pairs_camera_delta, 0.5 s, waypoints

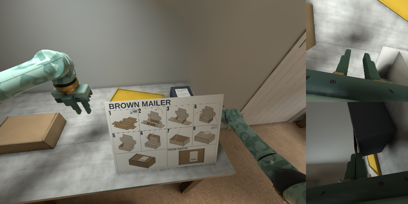R 210 -10 674, -77 -41 50, 6 72 69, 0. L -289 36 506, -1 70 72, 100 -4 6, 29. Base. Head -6 46. Camera 558, 0 -70 -72

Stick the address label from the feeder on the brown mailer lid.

R: position x=+93 y=-97 z=-110 rotation rx=-3.2 ry=+1.9 rz=-4.1 grip=-1 | L: position x=+0 y=+0 z=+0 | base forward=+0 left=+0 turn_left=+0.0
